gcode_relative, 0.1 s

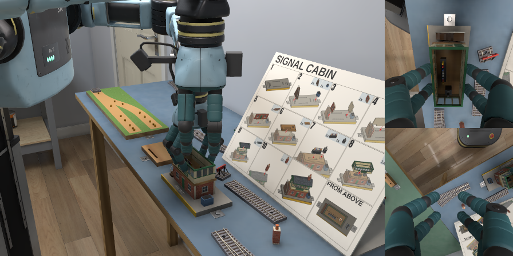R 442 -323 1092, 0 0 -100, 0 100 0, 27, tips 19 -22 131, 19 22 131, -19 22 131, -19 -22 131. L 420 -81 938, 0 1 -100, 87 50 0, 45, tips 19 30 131, 19 -31 131, -19 -31 131, -19 30 131. Base. Camera 454 -816 1310, -4 92 -38, 100 5 -1

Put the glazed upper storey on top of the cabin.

T1 G91 G1 X0.0 Y0.0 Z0.0 A0.0 B0.0 C0.0 S26.9
T2 G91 G1 X0.0 Y0.0 Z0.0 A0.0 B0.0 C0.0 S47.0
T2 M100 (thumb) 1.0 2.1 0.1
T2 M100 (index) 0.0 -2.1 -1.0
T2 M100 (middle) 0.0 -1.1 0.0
T2 M100 (ring) 0.0 3.2 0.0
